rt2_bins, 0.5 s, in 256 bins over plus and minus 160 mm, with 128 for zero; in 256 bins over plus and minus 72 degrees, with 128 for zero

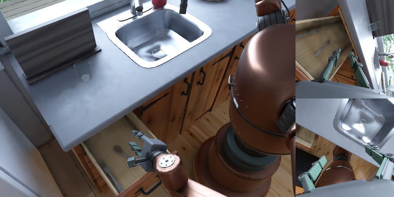R 479 -199 1222, 0 0 -100, 0 -100 0, 138. L 617 257 908, 51 -63 -58, -14 -73 66, 34. Camera 520 662 1693, 7 -61 -79, -99 -11 0

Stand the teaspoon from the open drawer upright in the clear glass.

0 128 128 128 128 128 128 0 143 132 107 123 160 184 191
